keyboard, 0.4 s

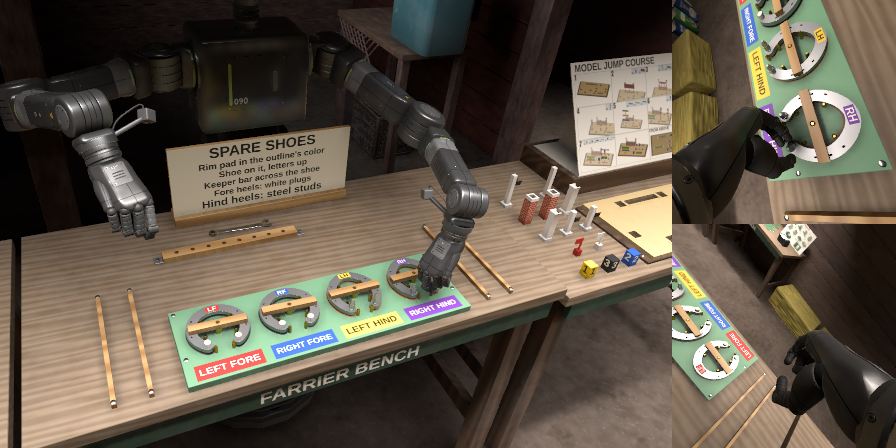R -301 619 789, 1 100 0, 70 0 -72, 10, tips 17 29 106, 17 65 108, 7 43 74, -10 40 66, -22 39 59. L 302 861 991, 28 93 25, 69 -38 62, 18, tips 16 -30 124, 24 -63 125, 6 -63 125, -10 -40 63, -21 -39 58. Base. Camera 920, 4 59 81, 100 -7 0

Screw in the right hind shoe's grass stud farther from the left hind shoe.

L> d2 q49 ring 0 0 2 little 0 0 1
